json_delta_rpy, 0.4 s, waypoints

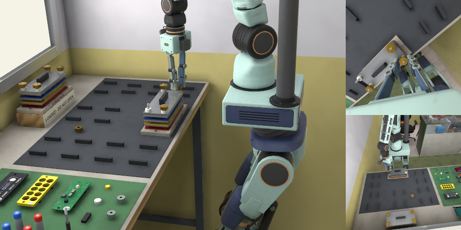R 310 -92 108, 0 0 -100, -44 -90 0, 27. Base. Camera -194 1584 776, 27 -87 -41, -96 -28 -5

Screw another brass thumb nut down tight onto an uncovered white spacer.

{"arm": {"position": {"x": 0.4, "y": 0.4, "z": 1.4}, "rotation": {"roll": -0.4, "pitch": 0.0, "yaw": 22.5}, "grip": 0.26}, "base": {"forward": 0.1, "left": -0.1, "turn_left": 0.0}}
